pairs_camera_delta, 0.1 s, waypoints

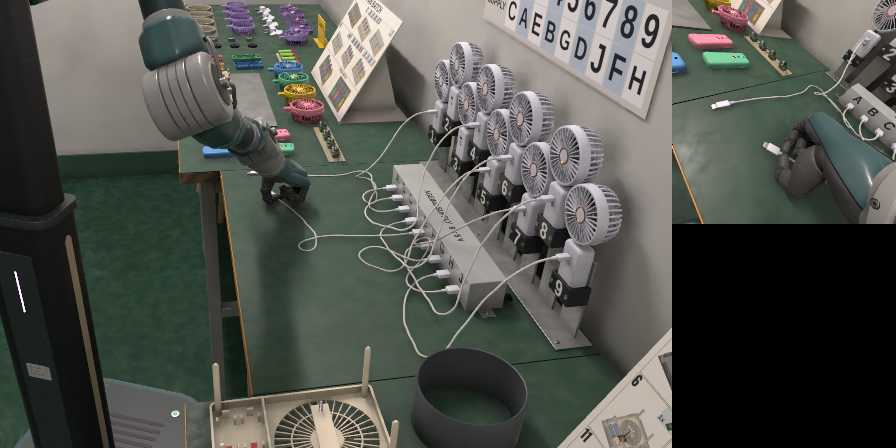R -119 -45 1402, -20 74 64, 74 -31 59, 0, tips 18 38 105, 19 52 107, 6 44 73, -10 40 65, -21 39 59. Base. Camera 1470, 4 -86 -51

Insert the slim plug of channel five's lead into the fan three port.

position x=-1 y=-5 z=-4 rotation rx=-0.1 ry=+0.0 rz=+0.0 thumb thumb_x=+0 thumb_y=+3 thumb_z=-1 index index_x=+0 index_y=-3 index_z=-1 middle middle_x=+0 middle_y=+0 middle_z=-1 ring ring_x=+0 ring_y=+1 ring_z=-1 little little_x=+0 little_y=+0 little_z=-1 | base forward=+0 left=+0 turn_left=+0.0
